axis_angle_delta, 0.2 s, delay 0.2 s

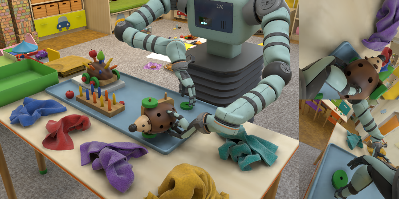R 394 74 45, 0 0 -100, 50 87 0, 69, tips 12 -2 104, 20 80 106, 5 80 105. L 626 156 87, 10 -98 19, -2 19 98, 34, tips 13 -7 104, 14 -69 105, 6 -38 53. Base. Camera 1278 658 609, -66 -58 -47, -66 75 -1

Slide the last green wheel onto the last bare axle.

right position: 0.1 0.1 -2.7; rotation: -0.13 0.13 -0.98 0.4; gripper: 6.9; thumb: 0.0 0.0 0.0; index: 0.0 -0.1 0.0; middle: 0.0 0.0 0.0
left position: 0.0 0.0 0.0; rotation: -0.12 -0.99 0.07 0.5; gripper: 1.8; thumb: 0.0 -2.9 -0.6; index: 0.2 2.4 -0.3; middle: 0.0 0.0 0.0
base: 0.0 0.0 0.0
